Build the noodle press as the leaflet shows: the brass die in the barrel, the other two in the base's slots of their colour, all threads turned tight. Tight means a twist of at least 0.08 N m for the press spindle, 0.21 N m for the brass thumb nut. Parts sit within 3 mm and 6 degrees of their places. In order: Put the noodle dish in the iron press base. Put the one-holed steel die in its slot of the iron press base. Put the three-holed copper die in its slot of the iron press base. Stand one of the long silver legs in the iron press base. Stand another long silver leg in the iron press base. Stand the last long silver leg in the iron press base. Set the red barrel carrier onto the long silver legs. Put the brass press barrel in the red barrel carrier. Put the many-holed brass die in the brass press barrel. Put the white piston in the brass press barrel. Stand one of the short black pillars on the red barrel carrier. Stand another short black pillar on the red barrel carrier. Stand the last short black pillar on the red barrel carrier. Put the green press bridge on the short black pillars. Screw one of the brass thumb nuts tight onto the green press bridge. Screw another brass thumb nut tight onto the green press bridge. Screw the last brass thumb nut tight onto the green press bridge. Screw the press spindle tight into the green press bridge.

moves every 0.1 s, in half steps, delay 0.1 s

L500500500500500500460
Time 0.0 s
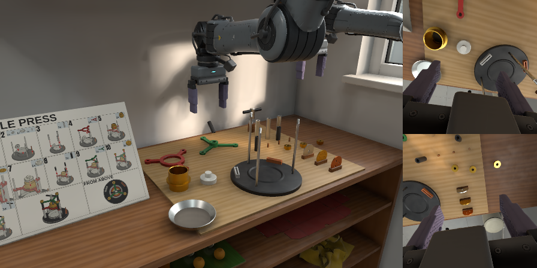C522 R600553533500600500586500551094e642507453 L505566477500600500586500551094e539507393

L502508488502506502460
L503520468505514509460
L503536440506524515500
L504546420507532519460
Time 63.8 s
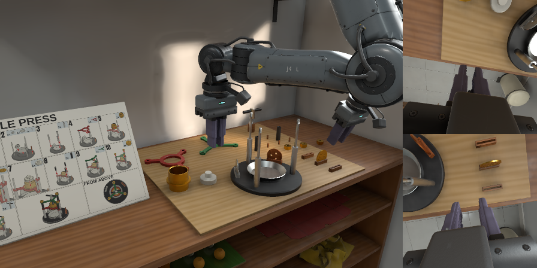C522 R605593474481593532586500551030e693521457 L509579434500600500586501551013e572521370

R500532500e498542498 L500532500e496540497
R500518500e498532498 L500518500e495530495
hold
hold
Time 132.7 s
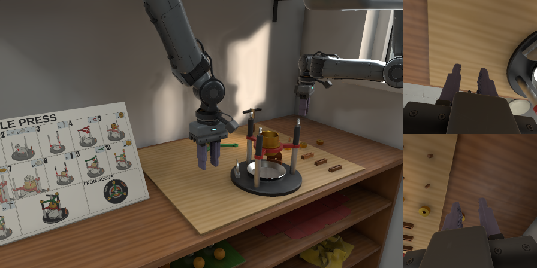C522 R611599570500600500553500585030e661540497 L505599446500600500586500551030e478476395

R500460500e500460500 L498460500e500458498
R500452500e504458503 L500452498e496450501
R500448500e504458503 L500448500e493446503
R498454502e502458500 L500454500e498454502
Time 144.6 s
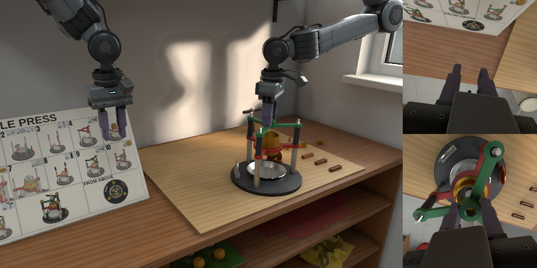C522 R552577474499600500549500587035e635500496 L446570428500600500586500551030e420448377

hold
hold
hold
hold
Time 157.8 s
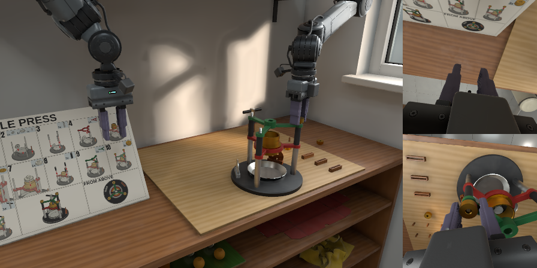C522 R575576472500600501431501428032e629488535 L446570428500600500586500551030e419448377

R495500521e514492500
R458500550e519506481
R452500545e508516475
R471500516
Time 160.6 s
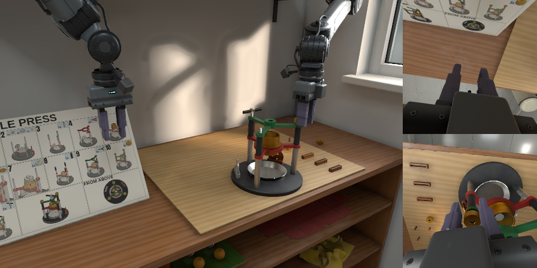C522 R578576471500600500431500427032e627486538 L446570428500600500586500551030e419448377

R455500540
R481500503
R518502462
R545502446e473490530
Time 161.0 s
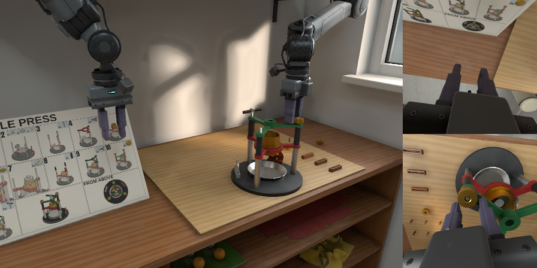C522 R571576477500600500431500428031e628489534 L446570428500600500586500551030e419448377

R544500462e479486531
R523498494e492484523
R483500532e512492502
R500500502 L500500502
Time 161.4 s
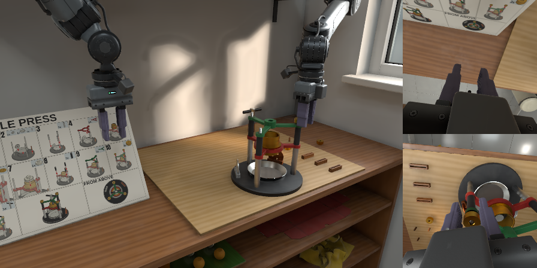C522 R578577470500600500431500428031e624487539 L446570428500600500586500551030e419448377

hold
hold
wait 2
R496500501
Re511500494
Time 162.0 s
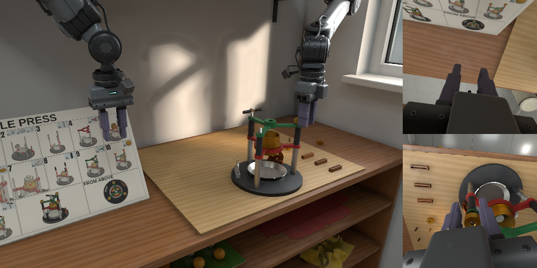C522 R579576469500600500431500428031e624487539 L447570427500600500586500551030e419448377

hold
R504500503e520498489
R502500500
hold
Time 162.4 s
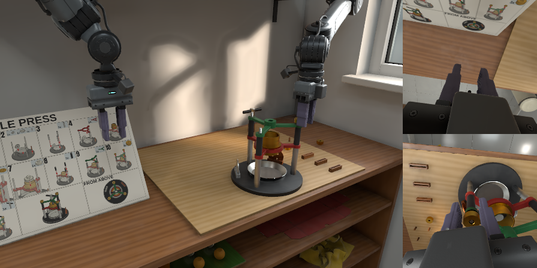C522 R578576470500600500431500428031e626487538 L446570428500600500586500551030e420448377

hold
hold
R488500512
R476502523
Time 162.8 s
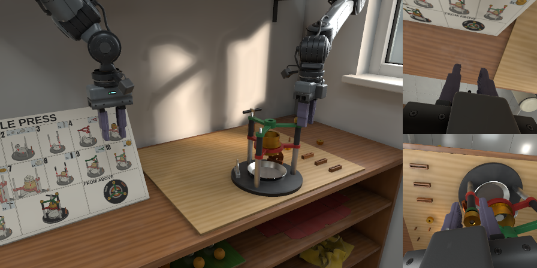C522 R578576470500600500431500428031e627486538 L446570428500600500586500551030e419448377

R483502518
hold
hold
hold
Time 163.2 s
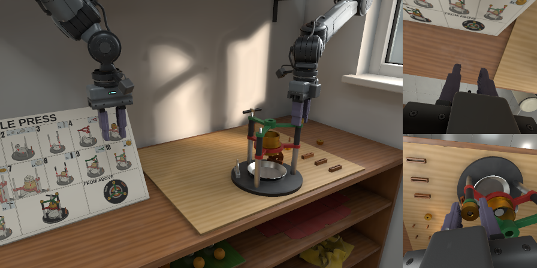C522 R575577473500600500431500428031e631487534 L446570428500600500586500551030e419448377

R500500500500500500469
hold
hold
hold
hold
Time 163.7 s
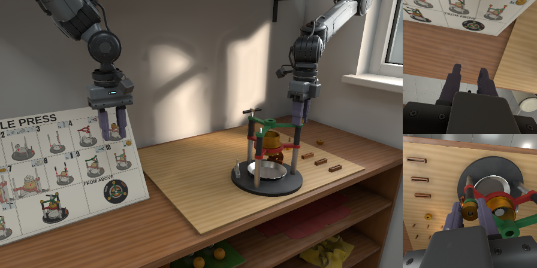C522 R575577473500600500431500428027e631487534 L446570428500600500586500551030e419448377

hold
R500500498500524500500
R500500498500566500500
R500500498500596500500
R500498498500606500500
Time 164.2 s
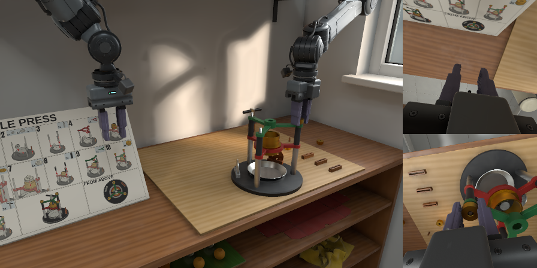C522 R575577473500600500411500454027e634487532 L446570428500600500586500551030e420448377

R500498500500608500500
R502498500500608500500
R502498500500606500500
R502498498500606500500
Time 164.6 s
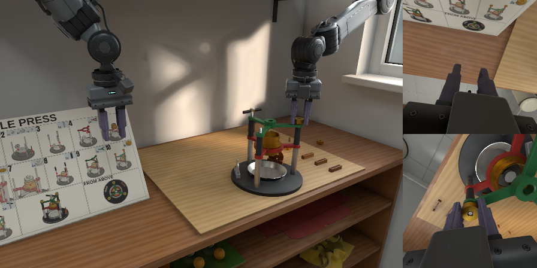C522 R575577473500600500409500541027e644487520 L446570428500600500586500551030e419448377

R502498498500608500500
R504498499500608500500
R504498499500606500500
R504498499500606500500
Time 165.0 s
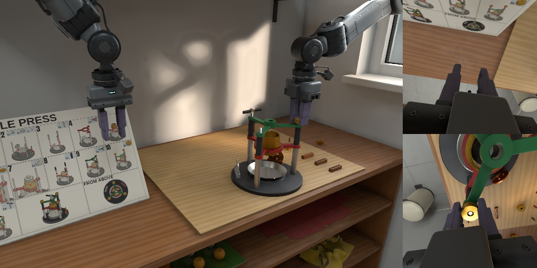C522 R574577473500600500457500591027e648487512 L446570428500600500586500551030e419448377

R505498497500608500500
R505498497500608500500
R505498497498608500500
R505498495498608500500
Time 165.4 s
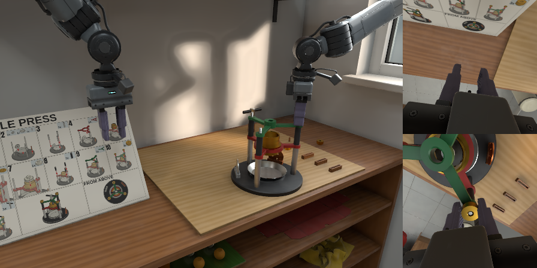C522 R574577474499600501536500593027e652487499 L446570428500600500586500551030e419448377

R505498495498582500500
R505498495498540500500
hold
hold
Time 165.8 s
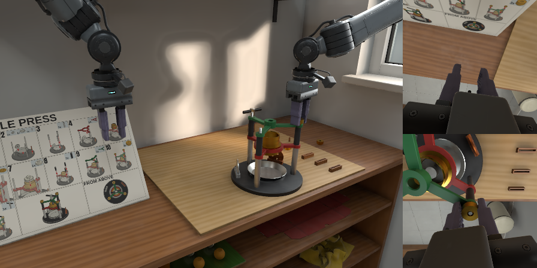C522 R574577474499600500575500566027e654487487 L446570428500600500586500551030e419448377

R503498494498538500500
R503498496498578500500
R503498496498592500500
R501498496500588500500
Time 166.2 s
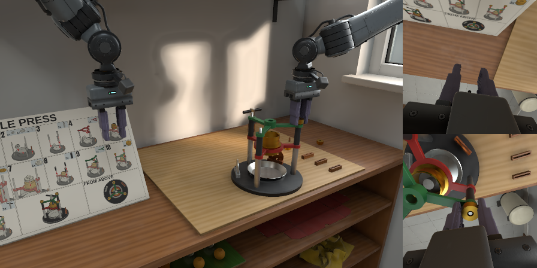C522 R575577474500600500594500535027e654486480 L446570428500600500586500551030e420448377

R500498500500556500500
R500498502500520500500
hold
hold
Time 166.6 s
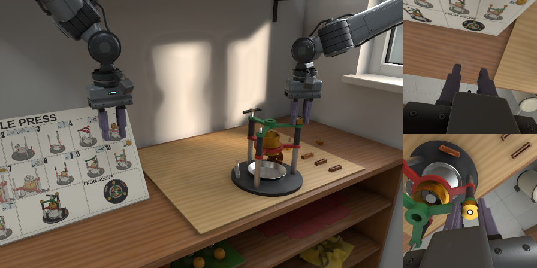C522 R575577473500600500600500503027e653485469 L446570428500600500586500551030e420448377

R500500502500544500500
R500498500500586500500
R500498498500600500500e474484409
R500500500500604500500
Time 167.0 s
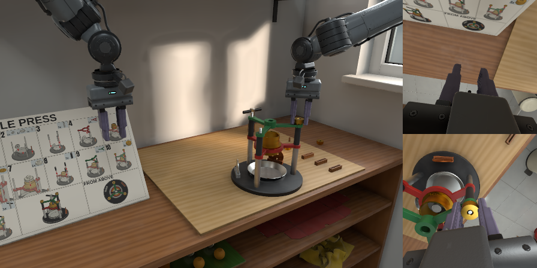C522 R575577473500600500593500463028e651484461 L446570428500600500586500551030e420448377

R500500500500604500500
R500500500500602498500e451478413
R500500500500602498500
R502500500500594500500
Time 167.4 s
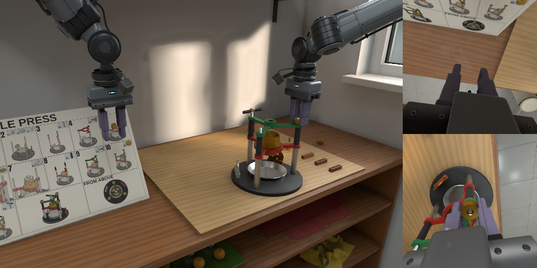C522 R575577473500600500540500408027e642479440 L446570428500600500586500551030e419448377

R502500498500560500500e462484456
hold
hold
hold
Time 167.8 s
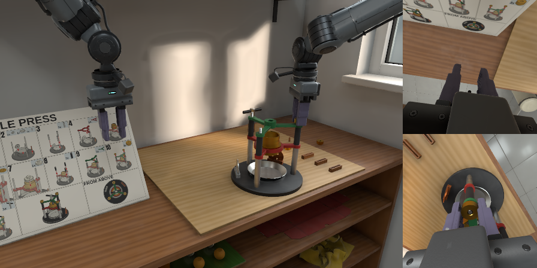C522 R575577473500600500506500400027e634475430 L446570428500600500586500551030e419448377

R500498498500500500519
hold
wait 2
R500500500
hold
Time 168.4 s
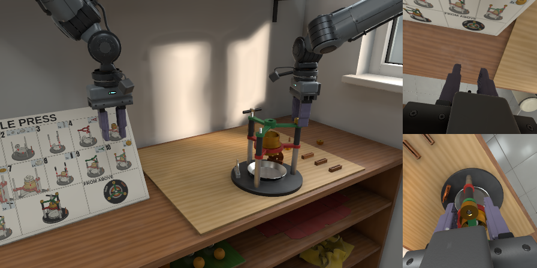C522 R575577473500600500506500400046e634475430 L446570428500600500586500551030e419448377

R500500500500498500500
R500494500500480500500
R500484502500458500500
R499472504500436500500
R501468506500420500500e553520573
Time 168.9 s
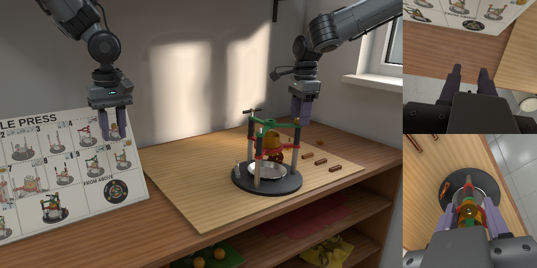C522 R575575473500600500522500402046e638476433 L446570428500600500586500551030e419448377

R517480523500412498500e561516587
R530498543500408498500e566500583
R534514554500412500500e546482544
R537526559498420500500e523478508
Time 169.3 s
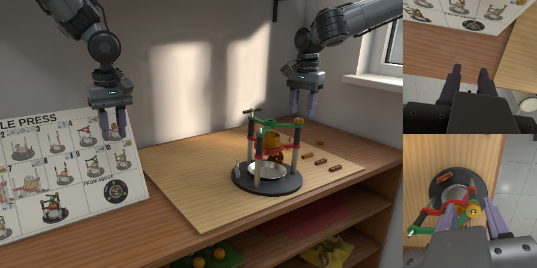C522 R578571478500600501577500436046e651478450 L446570428500600500586500551030e419448377

R542532557498420500500
R545534564500414500500
R544538566500410502500
R542540565498408502500
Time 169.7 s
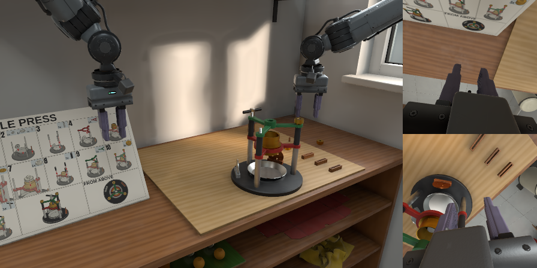C522 R587578492501600501600500494046e655476454 L446570428500600500586500551030e420448377

R544540566498406500500e526516593
R544542568500406500500e531506614
R546542568500408500500
R544542566498408500500
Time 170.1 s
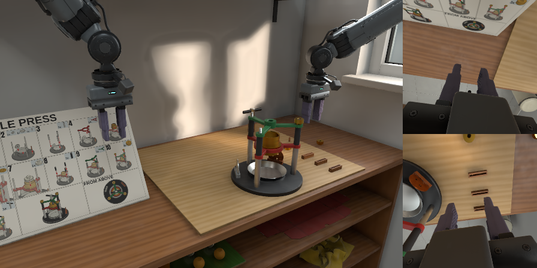C522 R597587507500600501579500561046e659479473 L446570428500600500586500551030e419448377

R544542568498406500500
R546542570500406500500
R546542568500408500500
R546542568500408500500
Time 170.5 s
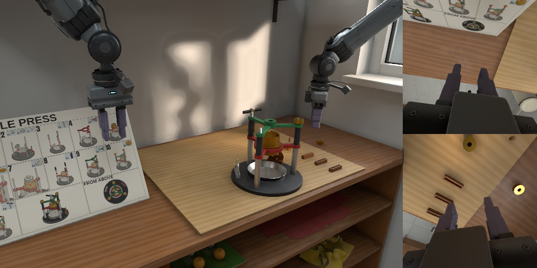C522 R607596522500600500520500598046e661477495 L446570428500600500586500551030e420448377

R544540568500406500500
R544540568500406500500
R544540566500408500500
R543538563500412500500
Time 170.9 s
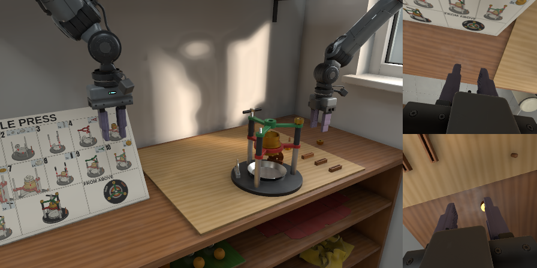C522 R618607539500600500443500582046e656478513 L446570428500600500586500551030e420448377

R533536550500432500500
R520534529500458500500
R508526511500478500500
hold
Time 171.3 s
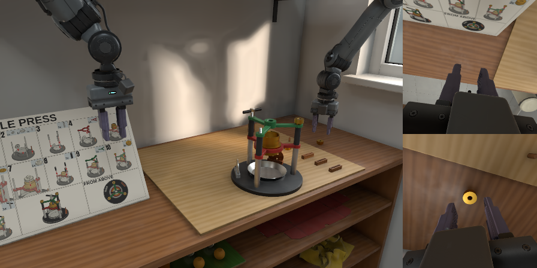C522 R624614548500600500415500552046e652481517 L446570428500600500586500551030e420448377

hold
hold
hold
R498516498
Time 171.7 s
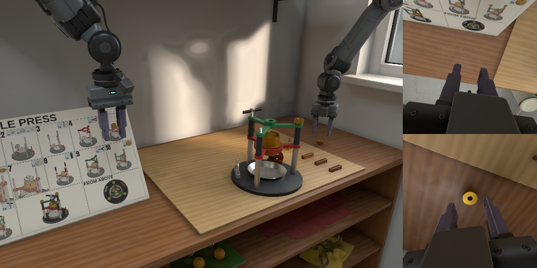C522 R624615549500600500413500549046e651482517 L446570428500600500586500551030e420448377

R496532497
R495536495
R498532498
R500528500
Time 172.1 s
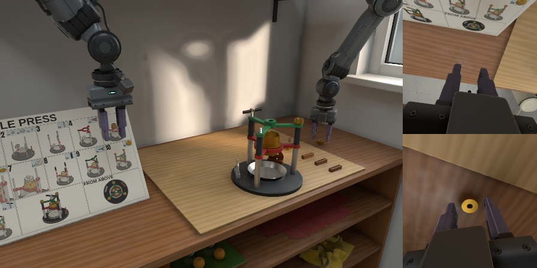C522 R624621548500600500413500549046e647486517 L446570428500600500586500551030e420448377

R500526500
R500516500
hold
hold
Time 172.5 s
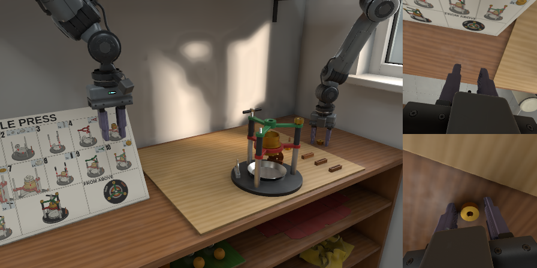C522 R624626548500600500413500549046e642490517 L446570428500600500586500551030e420448377

hold
R500500500500500500460
R500500500500500500460
R500500500500500500460
R500500500500500500460
hold
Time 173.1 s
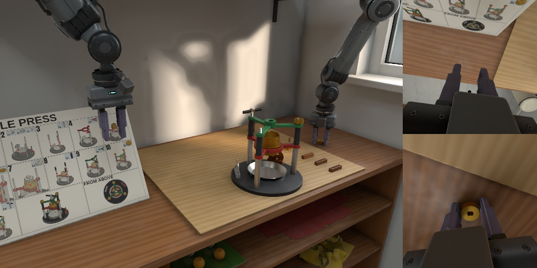C522 R624626548500600500413500549027e642490517 L446570428500600500586500551030e420448377

hold
R500494500
R498472500500494500500
R493448493500488500500
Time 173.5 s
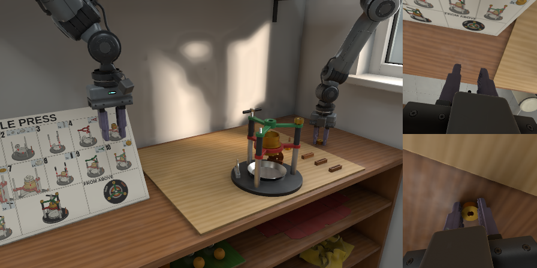C522 R624625548500600500413500548027e643489517 L446570428500600500586500551030e420448377

R478430474500480500500
R457424451500472500500
R440430430500466500500
R430440420500466502500
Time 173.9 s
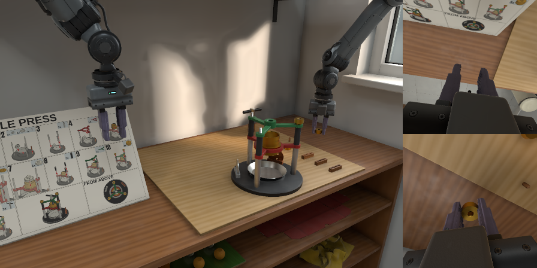C522 R615607538500600501404500529027e655476518 L446570428500600500586500551030e420448377

R425446413498468502500
R424446415498468500500
R426446418500468500500
R426446418500468500500
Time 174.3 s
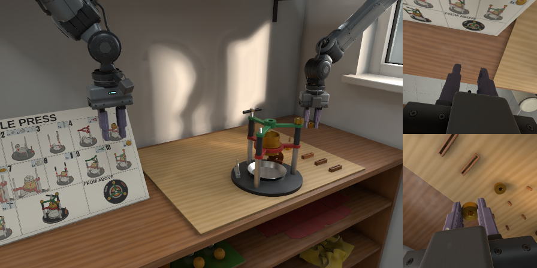C522 R599595520500600500400500505027e658474517 L446570428500600500586500551030e420448377

R426446416500468500500e495518483
R426446418500468500500
R426448416500468500500
R426448418500468500500
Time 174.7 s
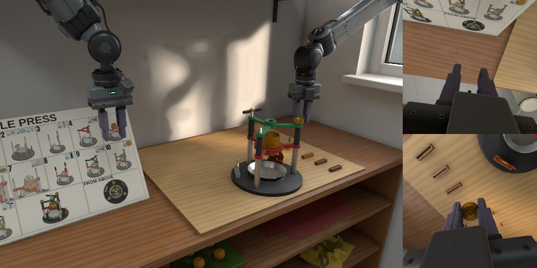C522 R585585503500600500401500483027e656477514 L446570428500600500586500551030e420448377

R426446416498468500500
R426446416498468500500
R426452416500468500500
R425456413500468500500
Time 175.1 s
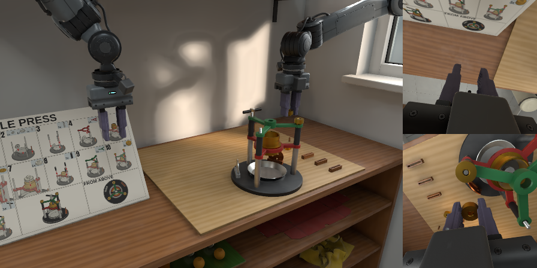C522 R568573485500600500409500460027e650487508 L446570428500600500586500551030e420448377

R421462413500468500500
R421466409498468500500
R424472415500470500500
R432480420500472500500
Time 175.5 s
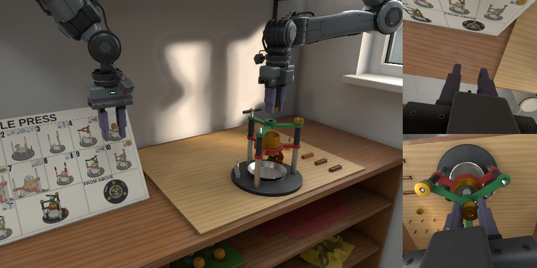C522 R551565465500600500421500438027e635501496 L446570428500600500586501551030e420448377

R450498446500480500500
R473516467498490500500
R490516488
hold
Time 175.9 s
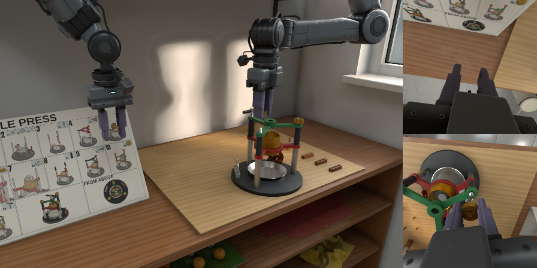C522 R542565455500600500430500429027e621507490 L446570428500600500586500551030e420448377

hold
R502500500
R500502500
R500518498
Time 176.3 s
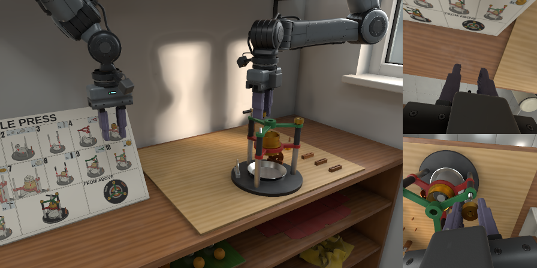C522 R542565454500600500430500429027e621508490 L446570428500600500586500551030e420448377

R501532496502498502500
R502536498
R502532500500500500500
R500528498
